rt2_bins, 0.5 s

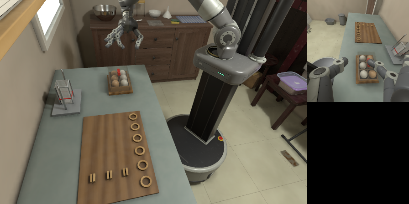R 358 -392 226, 46 67 -57, 84 -54 4, 56, tips 0 -41 176, 30 125 157, 0 38 178, -30 124 157. Base. Camera 940 376 676, -54 -50 -67, -73 68 7

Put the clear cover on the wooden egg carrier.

1 128 128 128 128 128 128 161 128 128 128 128 128 128 128 128 128 128 128 128 128 128 128
